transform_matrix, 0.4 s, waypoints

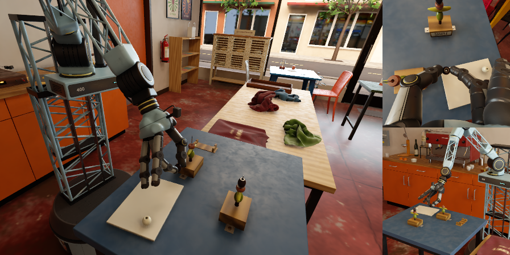R 802 -123 99, 60 -2 -80, 0 -100 2, 14, tips 0 -19 176, 30 113 166, 0 18 178, -30 107 170. Camera 1097 -504 472, -49 74 -46, 82 57 6
matrix: 0.797 -0.002 0.603 0.802 0.014 -1.000 -0.021 -0.123 0.603 0.025 -0.797 0.099; gripper: 0.014; thumb: 0.000 -0.019 0.176; index: 0.030 0.113 0.166; middle: 0.000 0.018 0.178; ring: -0.030 0.107 0.170

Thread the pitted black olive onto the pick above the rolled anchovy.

matrix: 0.800 -0.002 0.600 0.793 0.014 -1.000 -0.022 -0.094 0.600 0.026 -0.800 0.171; gripper: 0.000; thumb: 0.000 -0.015 0.175; index: 0.030 0.114 0.166; middle: 0.000 0.010 0.176
